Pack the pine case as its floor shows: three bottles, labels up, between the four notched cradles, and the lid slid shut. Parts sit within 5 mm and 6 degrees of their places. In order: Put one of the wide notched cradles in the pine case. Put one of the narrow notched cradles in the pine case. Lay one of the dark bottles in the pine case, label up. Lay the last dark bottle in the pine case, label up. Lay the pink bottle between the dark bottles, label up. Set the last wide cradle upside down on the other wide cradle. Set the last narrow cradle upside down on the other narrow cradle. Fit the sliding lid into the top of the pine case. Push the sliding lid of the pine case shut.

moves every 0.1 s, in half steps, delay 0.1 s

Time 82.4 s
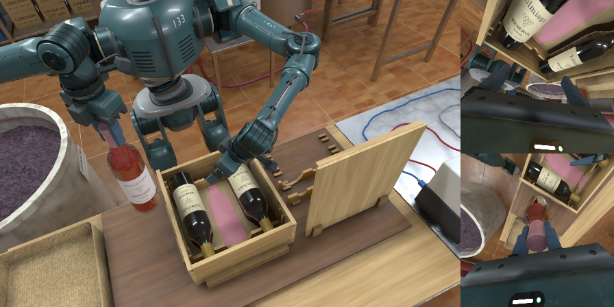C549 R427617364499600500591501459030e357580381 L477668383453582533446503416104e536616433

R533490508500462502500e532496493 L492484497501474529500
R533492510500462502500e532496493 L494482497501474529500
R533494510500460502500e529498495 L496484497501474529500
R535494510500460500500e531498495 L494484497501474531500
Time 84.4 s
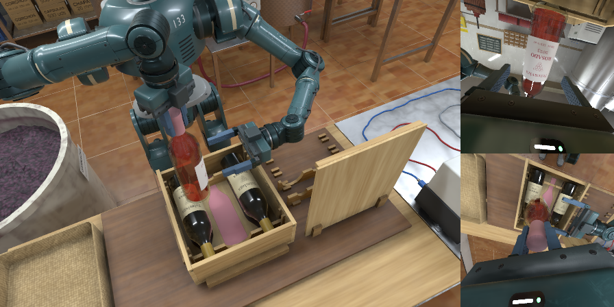C549 R460617370500600499558501581030e388579378 L475652377407501462538500407104e548655470

L500498500500500502500
hold
L500500502
L494500499
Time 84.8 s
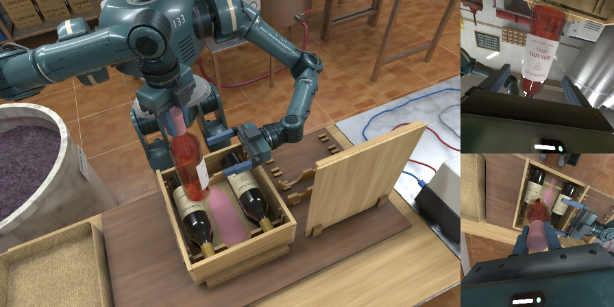C549 R461618370500600499557501582030e388579378 L475651377408500462538500408104e547655470

L487502496
L473502489500502502500
L460504483
L451502480498502502500
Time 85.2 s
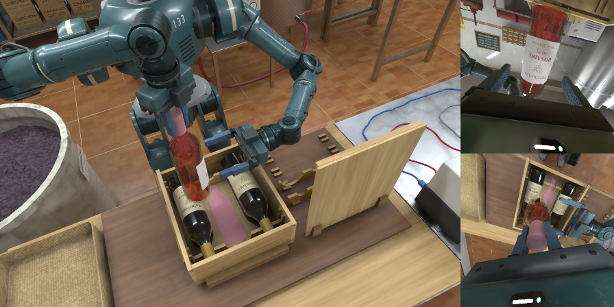C549 R461618370500600499557501582030e388579378 L473652376407499462538501407104e546656468

L449502479
L454500482500502500500
L460498485
L469498489
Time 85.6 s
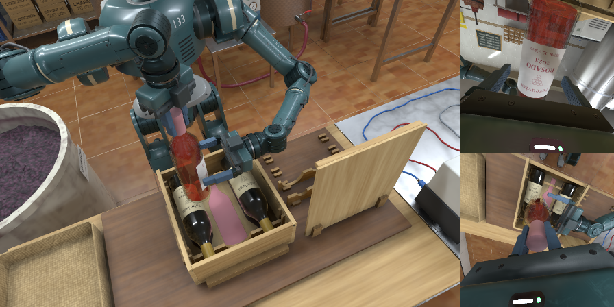C549 R461618370500600499557501582030e388579378 L461652371407498464536500407104e540658460

L477500494
L489500496
hold
hold
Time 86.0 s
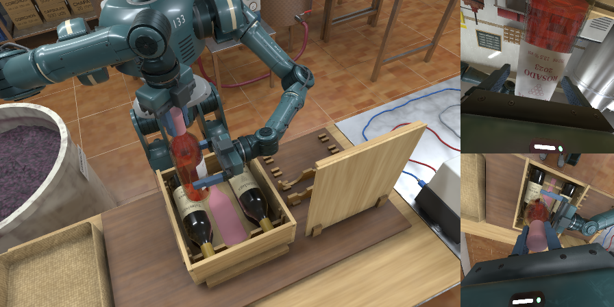C549 R461618370500600499557501582030e388579378 L457652369407498464536500407104e539659458

L500498502500500500460
L500498502500500500460
L500498502500500500460
L500500502500500500460
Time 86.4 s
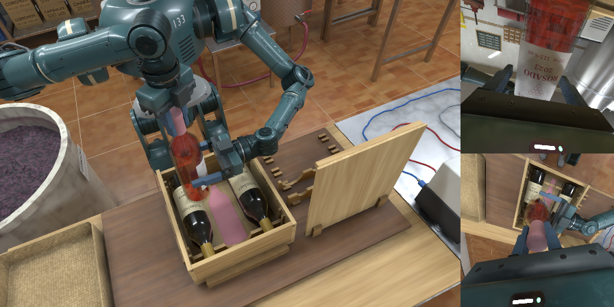C549 R461618370500600499557501582030e388579378 L457652370407498464536501407085e539659458

L500500502500500500460
L500500502500500500460
L500500500500500500490
L500500500500500500490
L500498502500500500490
L500498502
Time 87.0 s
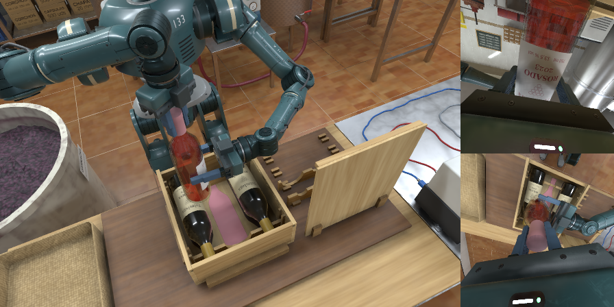C549 R461618370500600499557501582030e388579378 L457652370407498464536501407074e539659458

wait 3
R498498502500500500530
hold
hold
R500502502
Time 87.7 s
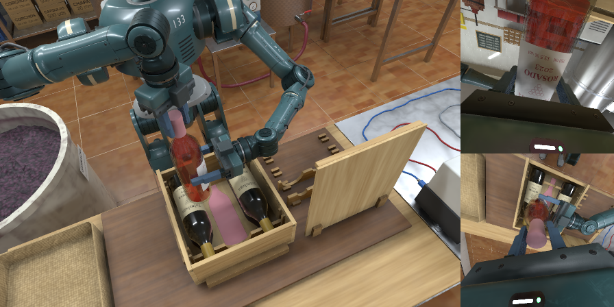C549 R460617370500600499558501582048e388579378 L457653370407499464536501407074e539659458

hold
hold
R500498502 L500492500498500502500
R500484502 L500494500496502499500
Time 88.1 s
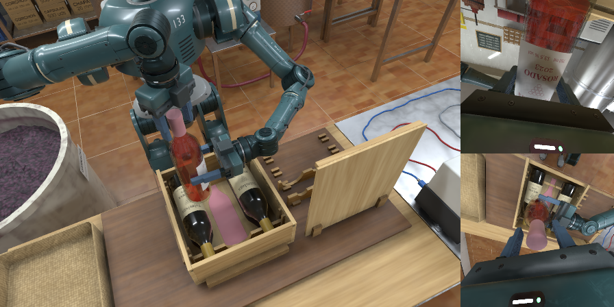C549 R460617370500600499557501582060e388579378 L457653370407499464536501407074e539659458

R500466502 L502494500497506495500
R500438502 L504494503494510489500
R492422499e507462521 L506496501491514482500
R466432488e478458523 L506498501490518476500
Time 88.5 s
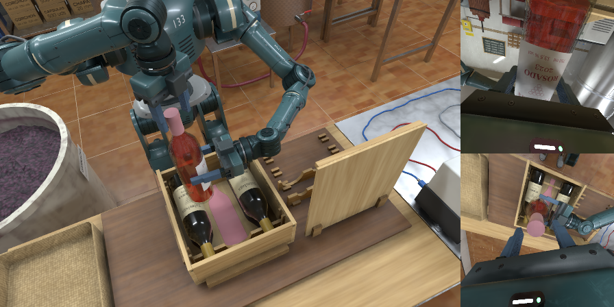C549 R460608370500600499558501582060e389577379 L458653370405504469531495405074e539657456

R439460478500502500476e451472512 L506496499488520474500
R428486472506504499500e441496498 L506498499489520472500
R436504473510508500500 L509498497488520474500
R454516482516514501500 L511498498488522474500
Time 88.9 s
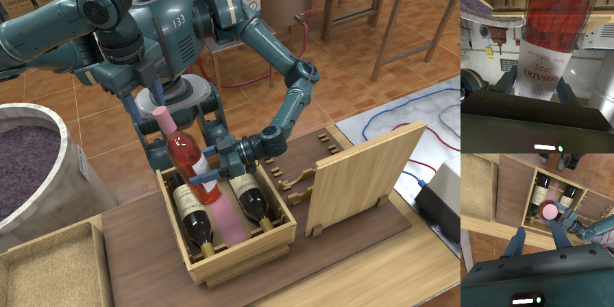C549 R447601365500600503560497580042e379572381 L460654369404524484512482402074e540647448

R471522493524518502500 L512498498486522473500
R482524499528522501500 L512496500487522471500
R490526500528524501500 L510498500489520472500e495454469
R491526503530524501500 L512496498488520474500
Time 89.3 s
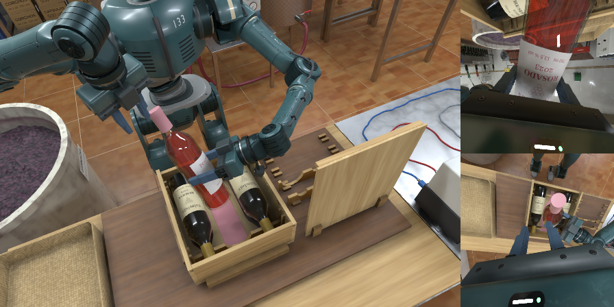C549 R442607364502598521571484568036e376577378 L462654369410543496491472404074e539639441

R493526503530524501500 L514492498488522474500
R491526503530524501500 L517492497488522474500
R493524503528524501500 L515494496488520474500
R494524501529524499500 L514498498489520472500
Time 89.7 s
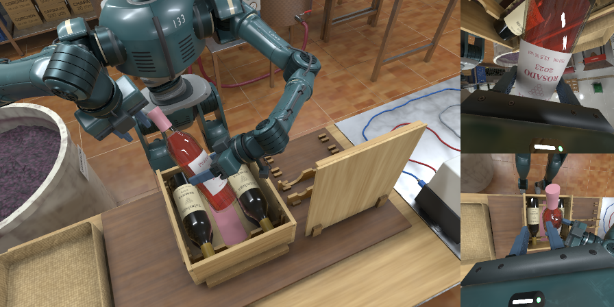C549 R441612364506592539581472552036e374582376 L465654368419559504472468409074e537632436

R494524501531524499500 L514498498489522472500
R492524501531524499500 L515502496489522472500
R494522499530524501500 L515506494489520472500
R494522499530524501500 L517510495489520472500
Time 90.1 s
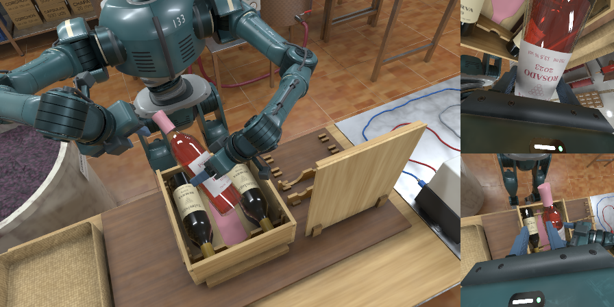C549 R440617364517579558589462526036e370590374 L468656367437577510449469419074e532624430

R496522501528524501500e478528496 L517514497488522474500
R494524499529524499500e478524496 L517520495488522474500
R494522499531524499500 L517524495489522472500
R494522497530524501500 L517526495489520472500
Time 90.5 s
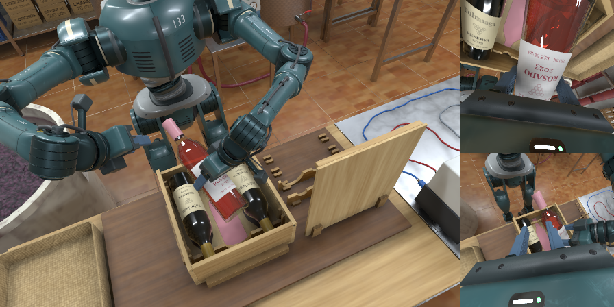C549 R439622364528565570591459502036e366596373 L472662366456589512431475432074e528620427

R496522497530524501500 L517524495489520472500
R496522497530524501500 L517524493489520472500e486482489
R494522497531524499500 L517524493489522472500e486482489
R494522497529524499500 L517524493489522472500e486486489
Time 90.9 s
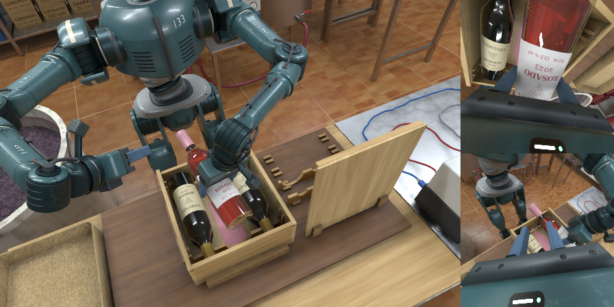C549 R438627363541549577589461477036e361603373 L475669364477597509417485445074e525617425

R495522495528524501500 L517522493489520472500e489490494
R497520495528524501500 L513518494490518476500e486492489
R495522495530524501500 L511514496492516478500e487494492
R495522495531524499500 L509508497494510485500e494496497
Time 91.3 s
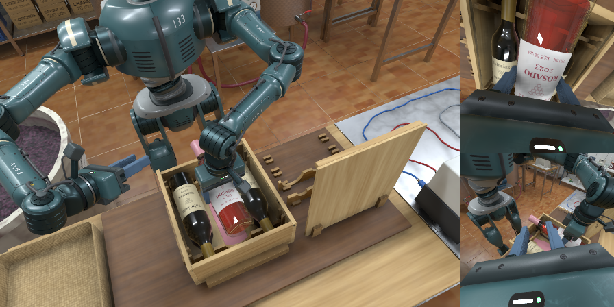C549 R437632361555532577583469454036e355609374 L478674363497600503409498458074e523616423

R495520493531524499500 L504500499497506491500e498494500
R495522493530524501500
R495520491528524501500 L500490500
R495522491529524499500
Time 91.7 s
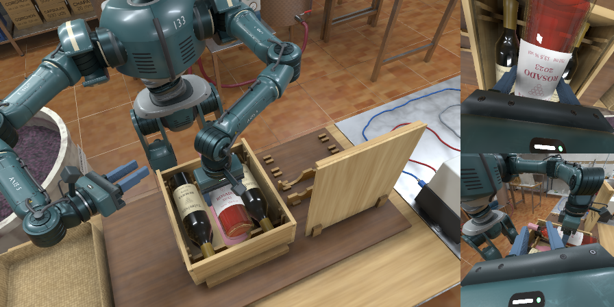C549 R436636360567518572574480436036e351615376 L479675362501600502408501461074e522616423

R495520491529524499500 L500492502498500500500
R495520491526520500500
R495516493522516502500
R497510495514512500500e489504506
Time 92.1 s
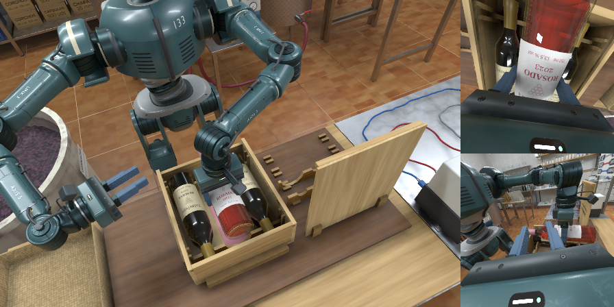C549 R435641358578504563563493423036e345620378 L479675362501600501408501461074e522616423

R498506500508508499500 L500492500
R500502502504504499500
hold
hold
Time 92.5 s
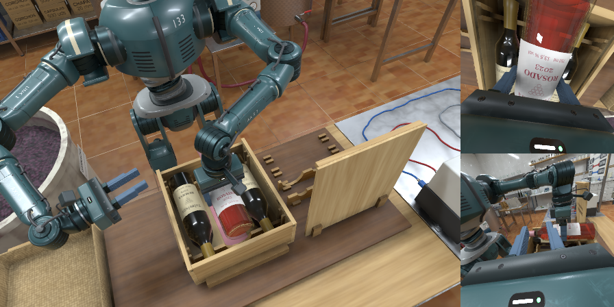C549 R435642358581500559559498419036e343621380 L479676362501600501408501461074e522615423

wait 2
L500494502
L500500500
L498510500
L498518500
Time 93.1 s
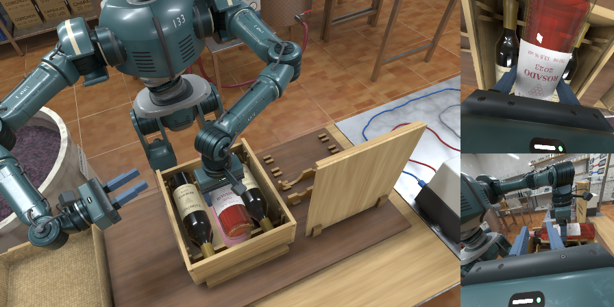C549 R435642358581500559559498419036e343621380 L479676362501600501408501461074e522616423

L498534500
L498548500
L500556502
L500554502
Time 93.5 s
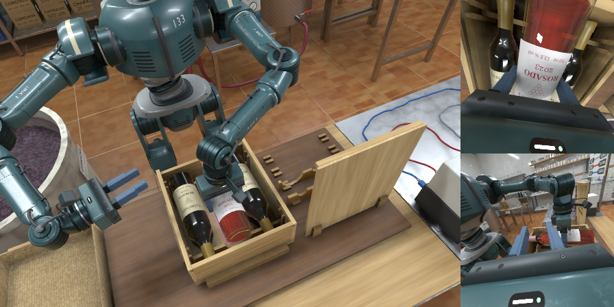C549 R435642358581500559559498419036e343621380 L479686362501600501408501461074e521622423

L500544502
L498534500
L498528500
L498522500
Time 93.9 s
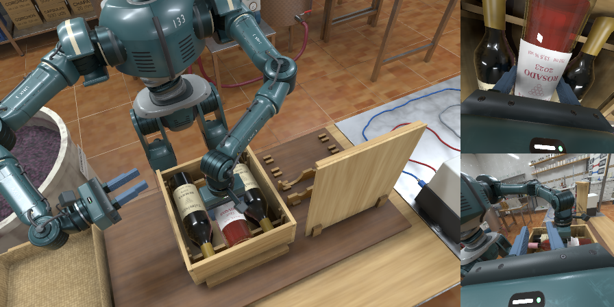C549 R435642358581500559559498419036e343621380 L479697362501600501408501461074e519628423

L500516502
L500512500e498502500
L500508502e496504497
L500502500e498502500
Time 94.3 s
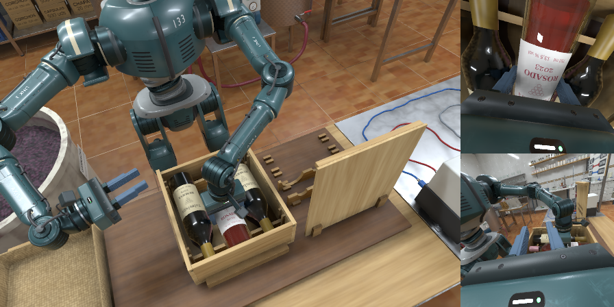C549 R435642358581500559559498419036e343621380 L479702362501600501408501461074e518630423

L500500500e500500500
L500500500e502496500
L500498500500502500500e500498500
hold
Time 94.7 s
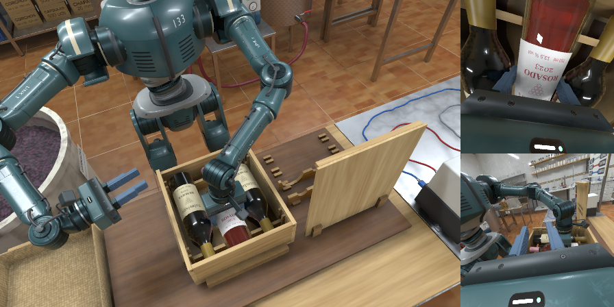C549 R435642358581500559559498419036e343621380 L479703362500600501408501460074e518630423

hold
hold
L500492500500500500500
hold
hold
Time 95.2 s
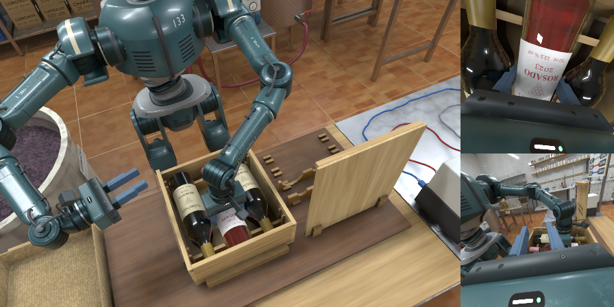C549 R435642358581500559559498419036e343621380 L479703362500600501408501460074e518630423

hold
L500492502
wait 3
L500500500500500500510
L500500500500500500505
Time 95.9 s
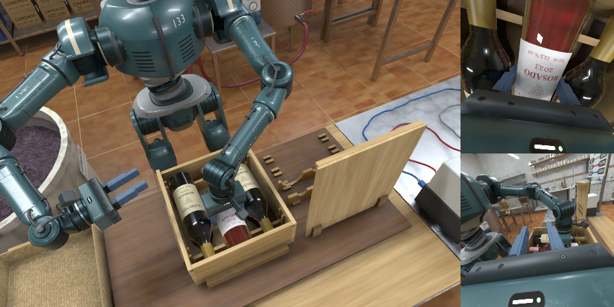C549 R435642358581500559559498419036e343621380 L479703362500600501408501460079e518630423

hold
L500502502
L500502502
L500504502
L500500500500502500500
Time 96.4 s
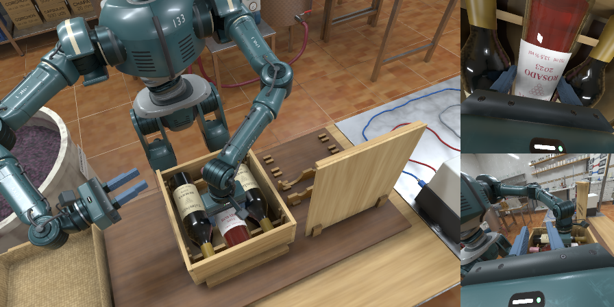C549 R435642358581500559559498419036e343621380 L479703362500600501408501460079e518630423

L502486500
L500466500
L500446500
L500432500
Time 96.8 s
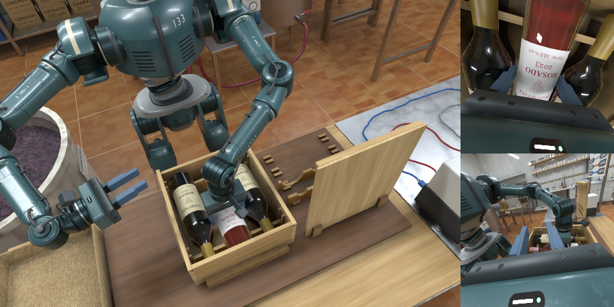C549 R435642358581500559559498419036e343621380 L479698362500600501408501461079e519627423

L502418500
L504410503500498500460e512450498
L509416508500492500460
L518432513500486500460
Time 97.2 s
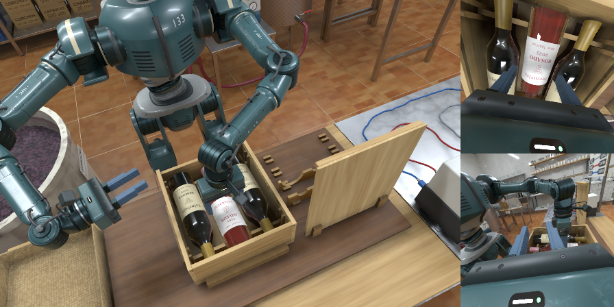C549 R435642358581500559559498419036e343621380 L479681362500600501408501460074e523618424

L531458519502478500467
L542480525502472500500
L550494531500466500500
L553502533500462500500
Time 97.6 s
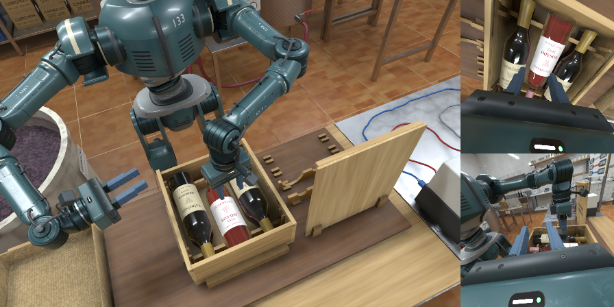C549 R435642358581500559559498419036e343621380 L485673366500600501415501447042e528616427

L553506533500462500500
L554506531500462500500e544494538
L554506531502462500500e538496537
L551504533502462500500e538498539
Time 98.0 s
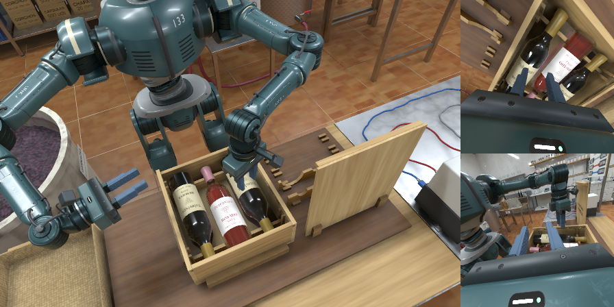C549 R435642358581500559559498419036e343621380 L498674373500600501435500424036e541616436

L553504533500462500500e539500545
R500504500 L553508533500462500500
L554504531500462500500
L553510535502462498500
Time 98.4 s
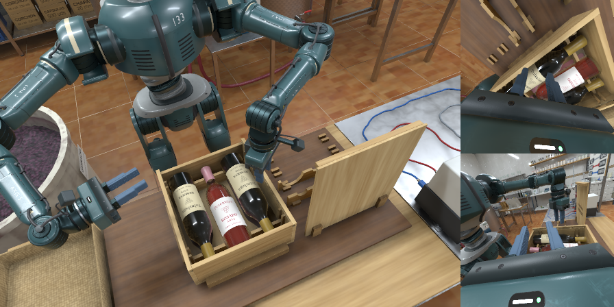C549 R435642358581500559559498419036e344620379 L509675380499600501459500409036e548616445

L553504533500462500500
L553504533500462500500
L553504533500462500500
L554504531502462500500
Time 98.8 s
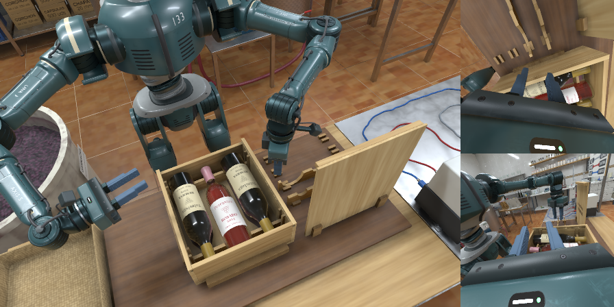C549 R435642358581500559559498419036e344620379 L519676386500600501482501402036e553617453

L554504531500462500500
L551506533500462500500
L551506533500464500500e517494541
L554508531500464500500
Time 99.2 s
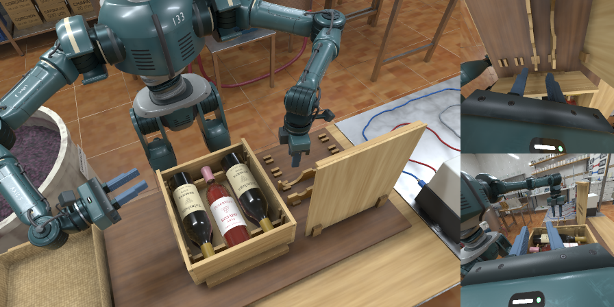C549 R435642358581500559559498419036e344620379 L530677393499600501510501400036e558617462

L548514528500466500500
L540528525500470500500
L528554517502480498500
L517572509502490500500
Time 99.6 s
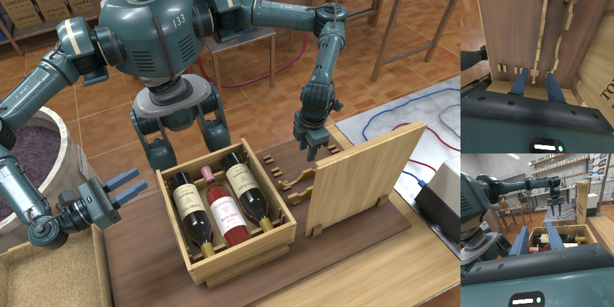C549 R435642358581500559559498419036e343621380 L541682399499600500536501407036e561619471

L508572503500496500500
L502552500
L500526500
hold
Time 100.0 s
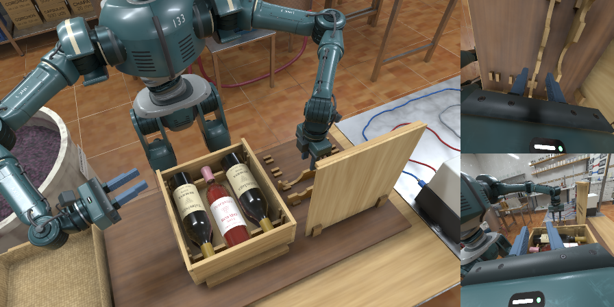C549 R435642358581500559559498419036e343621380 L542694400499600501539501408036e560623471

hold
L498500500
L500506500
L500512500
L500522500
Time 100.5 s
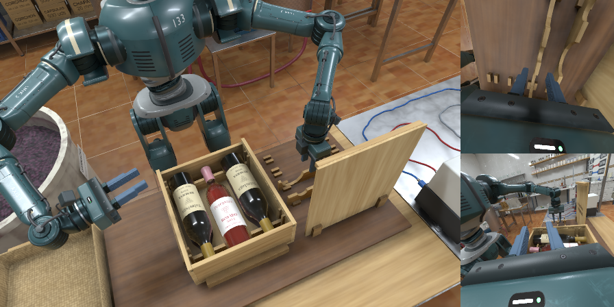C549 R435642358581500559559498419036e343621380 L542696400499600501538501408036e560623471

L500530500
L500538500
L502540500e496510489
L500532500
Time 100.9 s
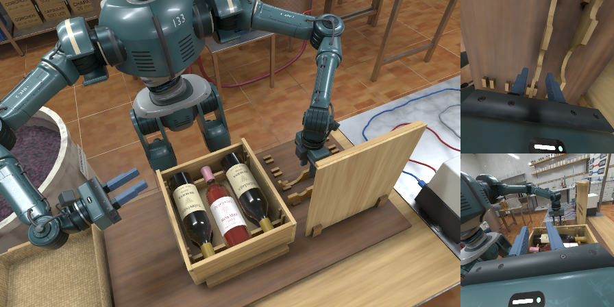C549 R435642358581500559559498419036e343621380 L542703400499600501538501408036e559626470

L500520500
L500510500
hold
hold
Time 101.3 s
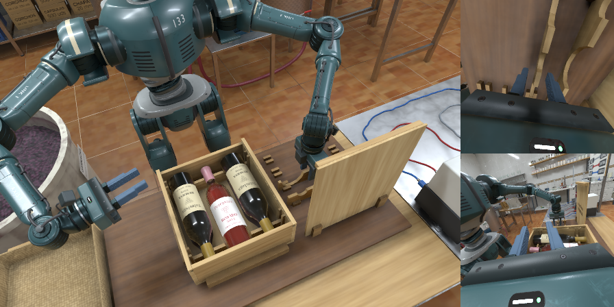C549 R435642358581500559559498419036e343621380 L542706400499600501538501408036e559627469

L500500500500500500464
hold
hold
hold
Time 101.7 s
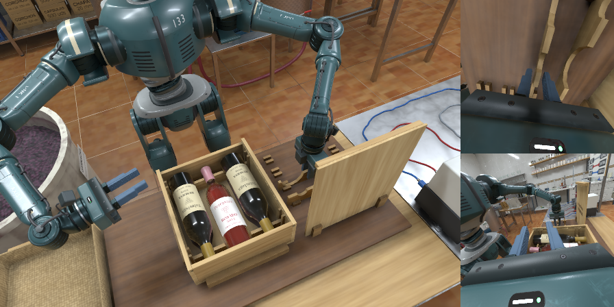C549 R435642358581500559559498419036e343621380 L542706400499600501538501408013e559627469

hold
hold
hold
hold
R507502505 L500482500
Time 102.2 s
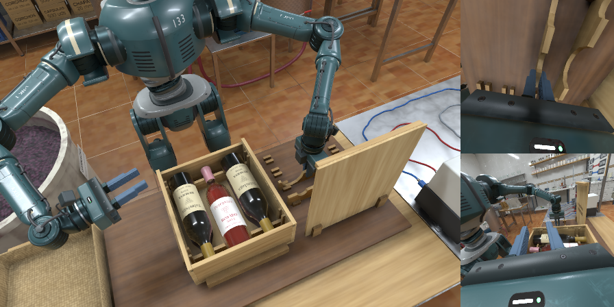C549 R435642358581500559559498419036e343621380 L542706400499600501538501408008e559627469

R520508515 L500460500
R538514529 L500428500
R554520540 L500406500
R570526552 L498394500
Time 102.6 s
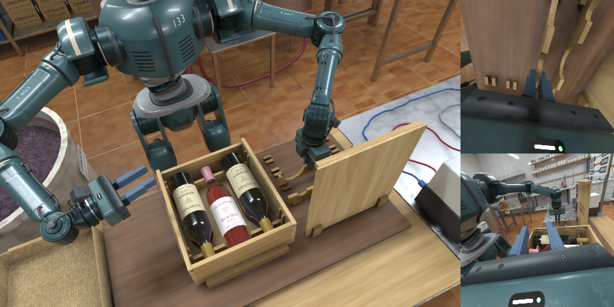C549 R440644362581500559559498419036e344622379 L542696400500600501538501408008e560624470

R579530560e528514489 L496392501500500502500e505458509
R574528555 L490400498499500508500e505458507
R563524547 L481408495496500513500e503468507
R543518532 L467422492493500519500
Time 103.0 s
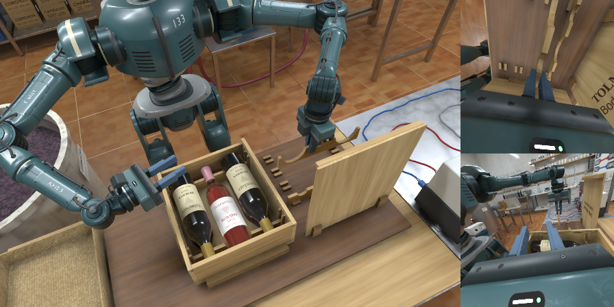C549 R457650374581500559559498419036e351626377 L540672400494600499538501408008e561615473

R527510521 L457432491490500525500
R513506508 L449446489489500531500
L442450484486500534500
L440452484484500536500
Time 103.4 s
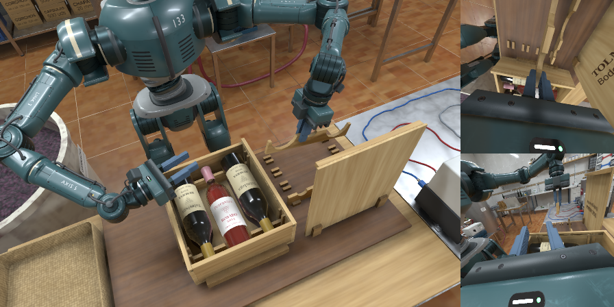C549 R461652377581500559559498419036e354627376 L530659397474596491538502408008e562613475

L440452486484500536500
L442452486484500536500
L440454486486500536500
L440458484486500536500
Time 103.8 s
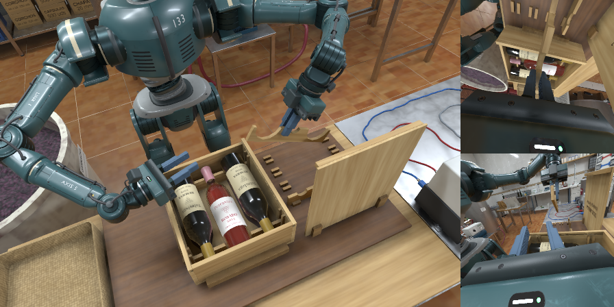C549 R461652377581500559559498419036e354627376 L517649394450585481538501408008e562615477

L442464484484500536500
L442470486484500536500
L443474488484500536500e501512508
L443478486484500536500e499514504
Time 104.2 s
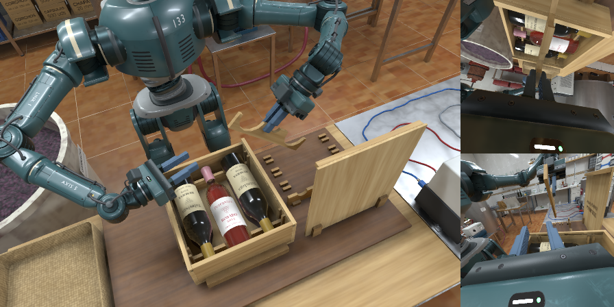C549 R461652377581500559559498419036e354627376 L505643391431566472538501407008e562618478

L443482486486498536500e499524506
L443486486486498536500
L443486486484500536500
L445486487484500536500
